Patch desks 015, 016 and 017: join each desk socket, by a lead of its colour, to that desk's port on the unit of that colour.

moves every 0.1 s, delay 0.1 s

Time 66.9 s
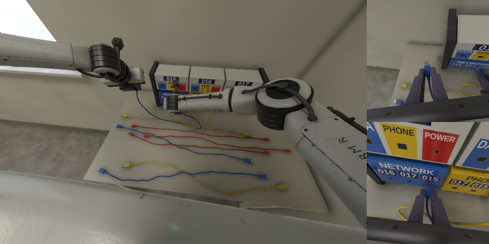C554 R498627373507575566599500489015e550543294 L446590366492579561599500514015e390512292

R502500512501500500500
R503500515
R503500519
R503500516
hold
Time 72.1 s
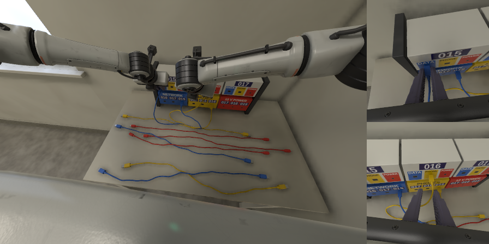C554 R520590358525574562593500463027e571517293 L472600379508579561599500488015e407517304

hold
L500500499500500500512
hold
hold
hold
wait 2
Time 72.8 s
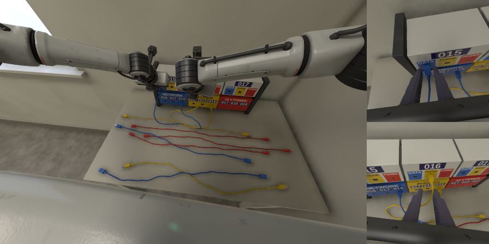C554 R520590358525574562593500463027e571517293 L472600379508579561599500488027e407517304

R501501499500501500500 L499499499
R506503497500504500500 L499493495500499500500
R512505494499507500500 L498486490500498500500
R518507492499511500500 L495483485500496500500
R521509491500513500500 L490484483499492500500
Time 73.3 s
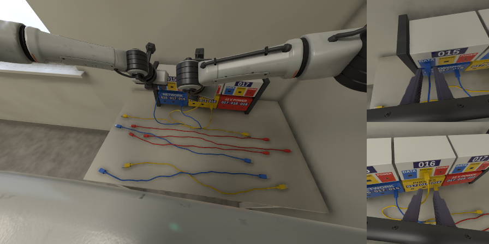C554 R524592356529575560590500456027e571517293 L471596376506579561599500490027e406515303

R524511490500514500500e503504500 L483488483498487500500
R526511489499516500500e502503500 L478494484498484500500
R527511489499517501500 L475498485498482500500
R527512488499517501500 L473502486497481500500e499495498
R527512488499516500500 L473508489497481500500
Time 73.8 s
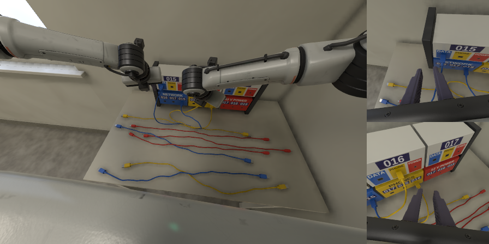C554 R538598350545576548573501431027e573520293 L460592366490581558598499518027e402511301

R527511488499516500500 L474512492497481500500
R527511488499517500500 L474517494497481499500
R527512488500517500500 L476519496498482499500
R528512488500516500500e507506499 L477521498498482499500
R528512488499516501500 L478521499498482499500
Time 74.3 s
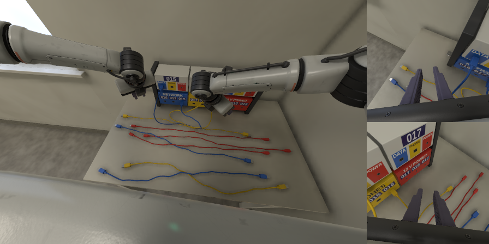C554 R553604343557576531547500412027e578526293 L446600363472584547586500551027e402514301

R527512489499517501500 L478521499498482499500
R526513489500517501500 L479522500498482498500
R526514489500516500500 L480522501498481498500
R526515489500516500500 L479522500499481498500
R525517489500517501500 L479522500499482498500
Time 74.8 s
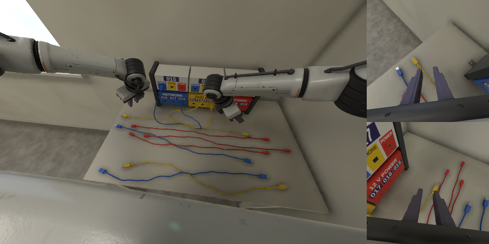C554 R568612337563577511517500402027e583531291 L434612363461587531562500579027e404521304

R524518490500517501500e506510498 L479523500499482498500
R521520491500516501500 L480522500499482498500e504513503
R519521493500515501500 L480522500499482498500e505511503
R516522495500514500500 L481520501500483498500
R512522496500513500500 L482519500500485498500
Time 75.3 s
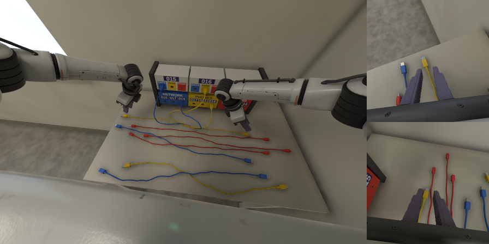C554 R580623332562578491486500401027e587537290 L423625363456589514531500595027e406528306

R508519498500511501500 L485516500500487498500
R506516499500509501500 L488512501500490498500
R503510499500505500500 L494507501500495499500
L498502500
L500500499500500500500
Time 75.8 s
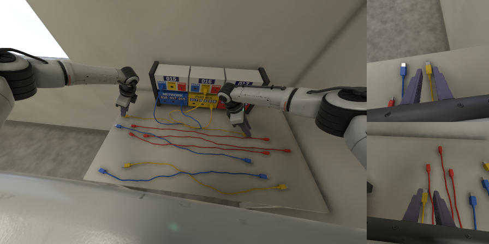C554 R584631331559578481470499405027e584545290 L416631363457590506513500599027e407534306

L500499500
hold
hold
hold
R500507504501498500497 L498507501501500504500
R501514506501497501500 L496514503501500507500
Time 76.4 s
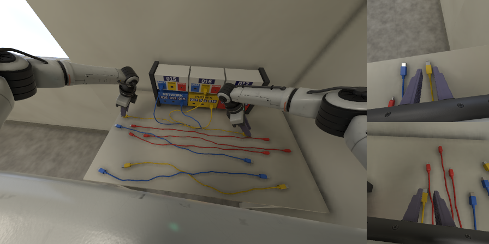C554 R584631331559579482471500404027e584545290 L416631363456590506513500599027e407534306

R501516505 L496516503500500505500
R500514503500499500500 L498514501500500502500
R499512501 L499512500
R500510501 L499510500
R501506500
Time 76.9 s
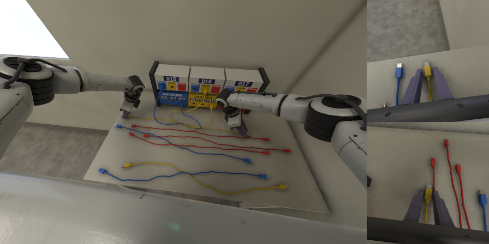C554 R584639333559579483473500404024e581549290 L415639364450587506513500599027e413539308

L500502500
hold
R500502499501500500485 L500500500500500500482
hold
hold
hold
